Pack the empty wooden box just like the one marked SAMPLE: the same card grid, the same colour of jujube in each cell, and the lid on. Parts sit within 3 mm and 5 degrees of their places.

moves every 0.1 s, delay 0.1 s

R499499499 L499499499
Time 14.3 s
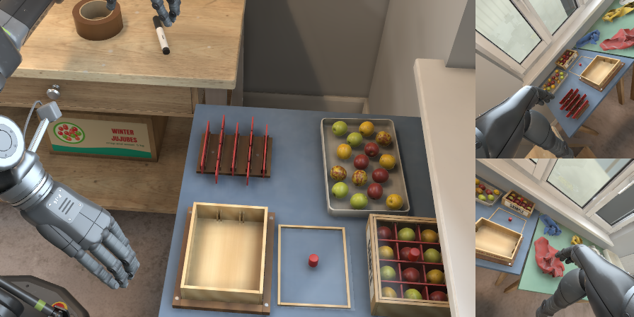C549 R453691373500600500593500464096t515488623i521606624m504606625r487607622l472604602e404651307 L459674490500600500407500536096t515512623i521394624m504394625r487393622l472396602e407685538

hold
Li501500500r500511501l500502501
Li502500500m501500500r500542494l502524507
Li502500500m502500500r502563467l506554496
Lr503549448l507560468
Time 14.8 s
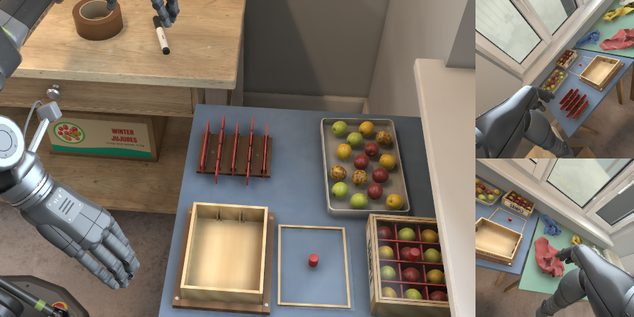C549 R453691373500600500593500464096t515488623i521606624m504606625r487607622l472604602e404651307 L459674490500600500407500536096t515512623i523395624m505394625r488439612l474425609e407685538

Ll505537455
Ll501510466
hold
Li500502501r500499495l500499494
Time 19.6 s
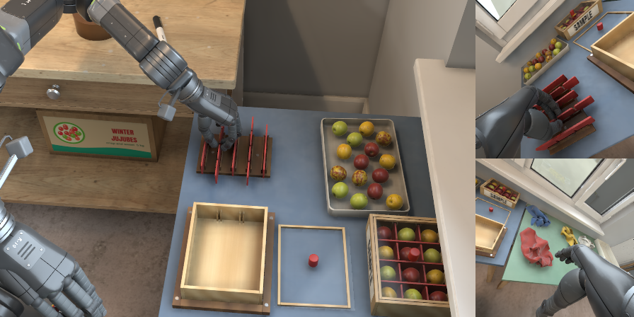C549 R445691356500600500590500456096t515488623i521606624m504606625r487607622l472604602e392653294 L494748477500600500400500507005t515462624i523443624m506443624r490460566l479461560e414690535

Lt501495499i499503499m500503499
Lt500495499i499503499m500503499
Li499503499m500503499
hold
Lt501495498
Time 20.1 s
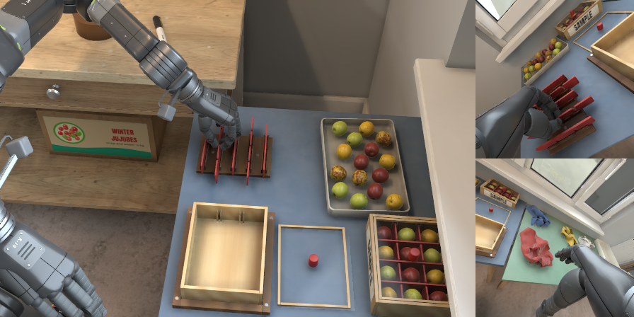C549 R445691356500600500590500456096t515488623i521606624m504606625r487607622l472604602e392653294 L494748477500600500400500507000t515460624i521445624m505445624r490460566l479461560e414690535

hold
hold
L499490500
L499482500
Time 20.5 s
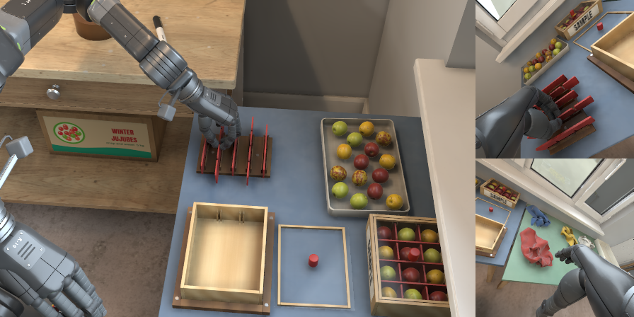C549 R445691356500600500590500456096t515488623i521606624m504606625r487607622l472604602e392653294 L494747477500600500400500507000t516459623i521445624m505445624r490460566l479461560e414690535

L499475499
L499472497
L499472488
L499475475501500500500
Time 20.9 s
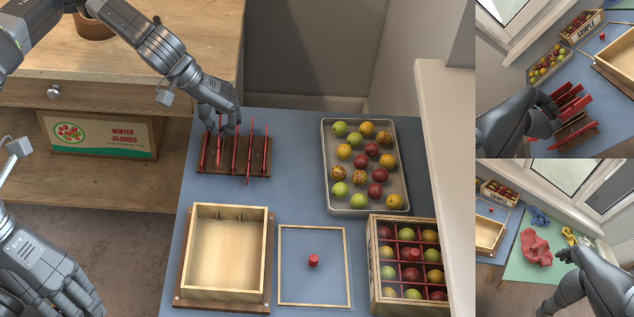C549 R445691356500600500590500456096t515488623i521606624m504606625r487607622l472604602e392653294 L494736475500600500400500507000t516459623i521445624m505445624r490460566l479461560e415689535

L499482461
L499489451502500500500
L499495447
L499497447
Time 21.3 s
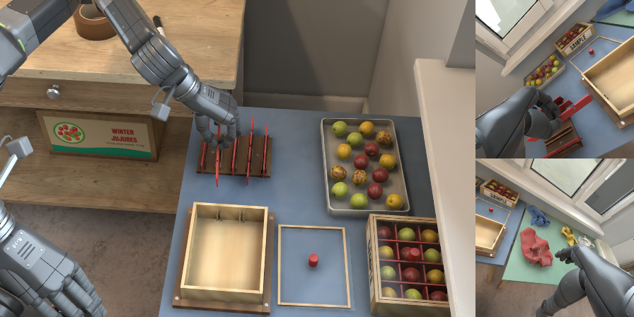C549 R445691356500600500590500456096t515488623i521606624m504606625r487607622l472604602e392653294 L494731456500600502400500507000t516459623i521445624m505445624r490460566l479461560e431676527

L499498447501500500500
L498499447
L498499446e537478452
L499499447501501499500e533483451
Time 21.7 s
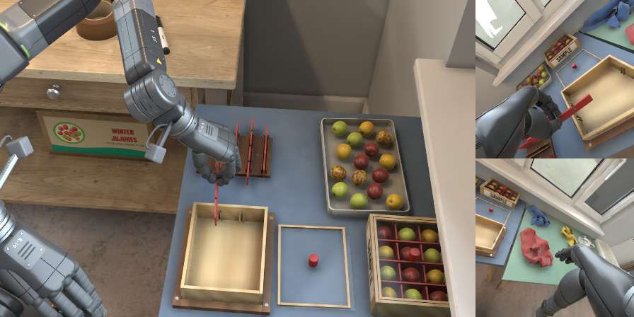C549 R445691356500600500590500456096t515488623i521606624m504606625r487607622l472604602e392653294 L493731434500600504400500506000t516459623i521445624m505445624r490460566l479461560e448663508

L499498450e528487451
L499499455e522491455
L499502466500500500500e516497465
L499504479
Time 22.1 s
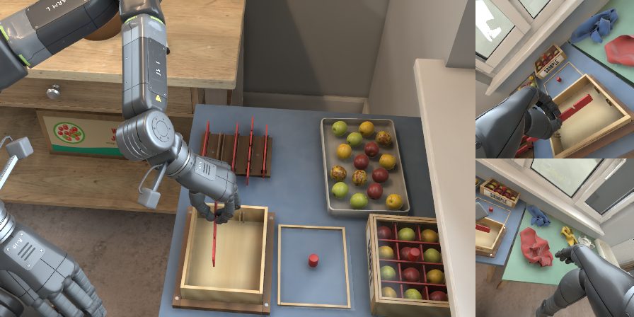C549 R445691356500600500590500456096t515488623i521606624m504606625r487607622l472604602e392653294 L493731415501600505400500507000t516459623i521445624m505445624r490460566l479461560e458659489

L498504491500500500500
L499500497
hold
hold
hold
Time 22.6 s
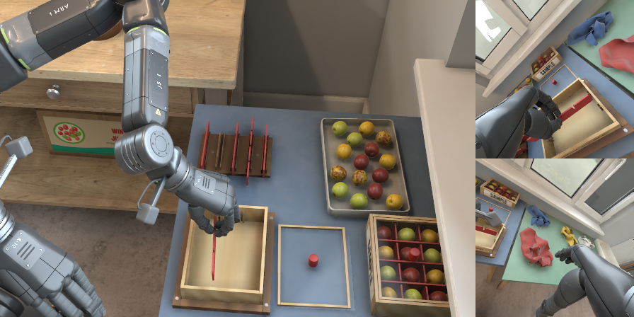C549 R445691356500600500590500456096t515488623i521606624m504606625r487607622l472604602e392653294 L493733412500600505400500507000t516459623i521445624m505445624r490460566l479461560e459659486

hold
L499499501
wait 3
L499503500499503501500
L498507500498506503500
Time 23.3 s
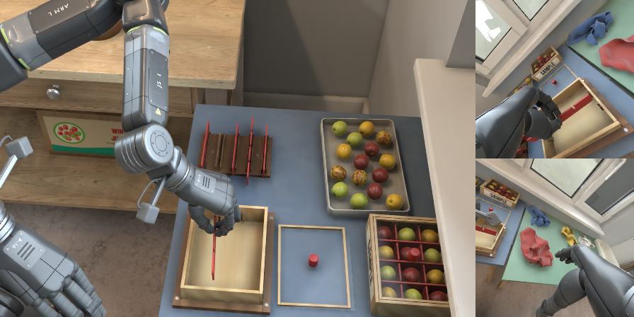C549 R445691356500600500590500456096t515488623i521606624m504606625r487607622l472604602e392653294 L493733412500600505400500508000t516459623i521445624m505445624r490460566l479461560e459659487

L498509501499505502500
L499508500
L499507499
L499507498
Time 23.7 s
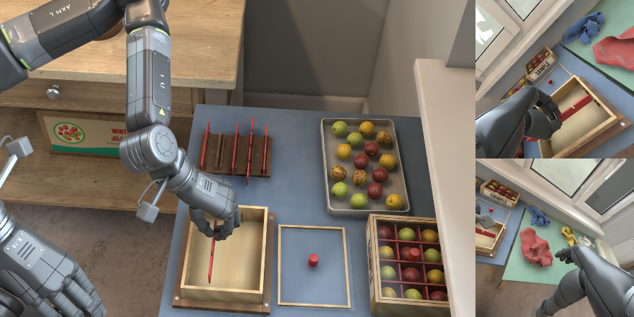C549 R445691356500600500590500456096t515488623i521606624m504606625r487607622l472604602e392653294 L493737412498600504401498513000t516459623i521445624m505445624r490460566l479461560e459661488

L499507499498500500500
L499508500497500500500
L498509502496500500500
L499509502497500500500e500504502
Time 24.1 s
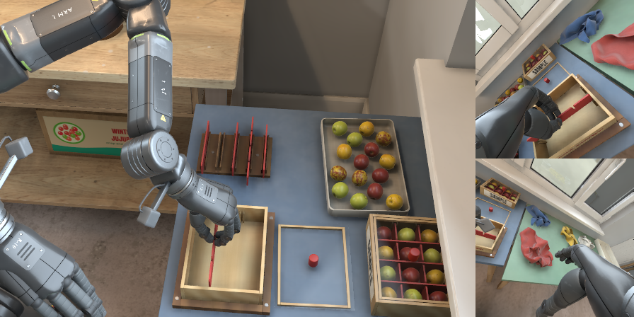C549 R445691356500600500590500456096t515488623i521606624m504606625r487607622l472604602e392653294 L493741412498600501401498513000t516459623i521445624m505445624r490460566l479461560e459664489

L499505501498500500500
hold
hold
hold
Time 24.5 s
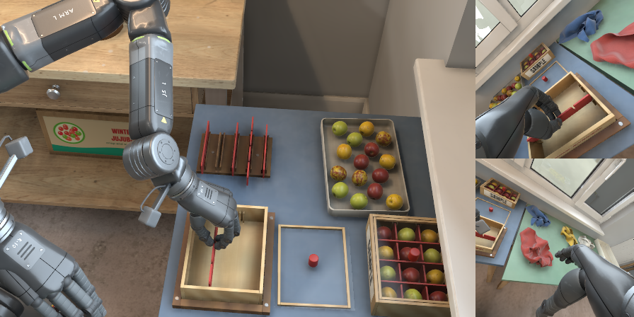C549 R445691356500600500590500456096t515488623i521606624m504606625r487607622l472604602e392653294 L493743412498600498401498513000t516459623i521445624m505445624r490460566l479461560e459664490

L499505500
L499511500
L499513500
L500511500e502499496
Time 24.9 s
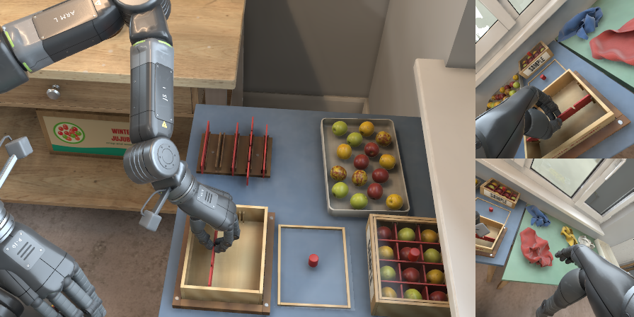C549 R445691356500600500590500456096t515488623i521606624m504606625r487607622l472604602e392653294 L493747412498600498401498513000t516459623i521445624m505445624r490460566l479461560e460666489

L499506500
hold
hold
hold
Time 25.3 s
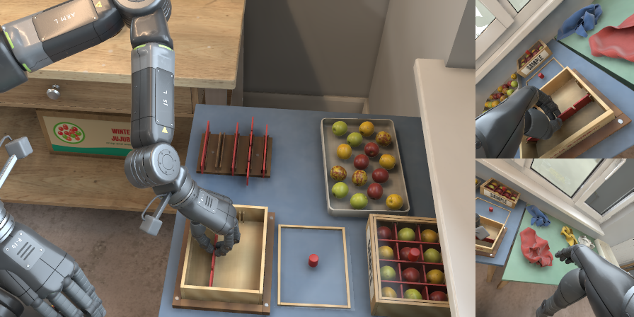C549 R445691356500600500590500456096t515488623i521606624m504606625r487607622l472604602e392653294 L493749412498600498401498513000t516459623i521445624m505445623r490460566l479461560e460665488

Lt500501500i500498500m500498500
Lt501501499
hold
Lt501501500i499498500m500498500
Lt500504501i500498500
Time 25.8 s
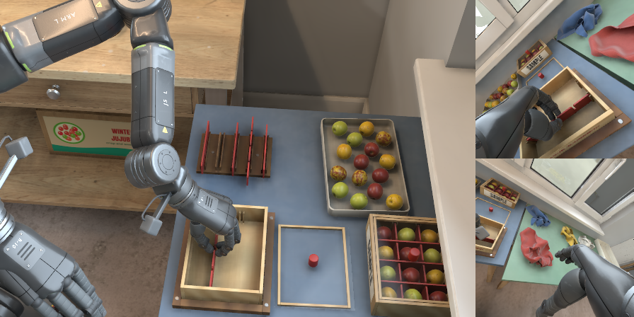C549 R445691356500600500590500456096t515488623i521606624m504606625r487607622l472604602e392653294 L493749412498600498401498513003t516460623i521442624m505443623r490460566l479461560e460665488

Lt499504501
L499499500t498504501i500497501m500497501
Lt499503500i500499500
Lt499502500i500501500
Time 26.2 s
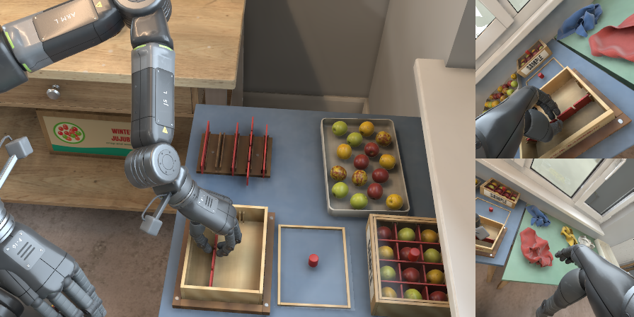C549 R445691356500600500590500456096t515488623i521606624m504606625r487607622l472604602e392653294 L493749412498600498401498513009t516464624i521440624m505441624r490460566l479461560e460665488

Lm499499501
Lt500501501
Li500501500
L499497500
L499490500
